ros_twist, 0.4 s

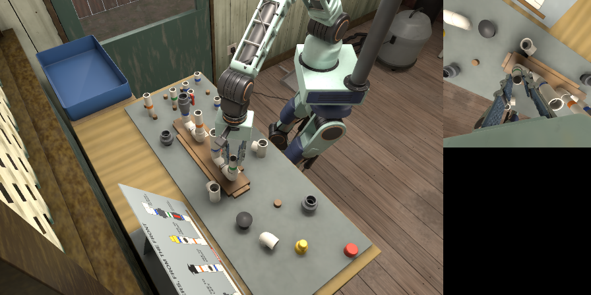R 352 445 156, 1 1 -100, 99 -16 0, 25. Base. Camera 362 1001 926, 3 -61 -79, -100 -3 -1

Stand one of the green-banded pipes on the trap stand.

twist: {linear: {x: 0.001, y: -0.002, z: 0.021}, angular: {x: 0.01, y: 0.00, z: 0.00}}
gripper: {position: 0.000}
cmd_vel: {linear: {x: 0.000, y: 0.000}, angular: {z: 0.000}}
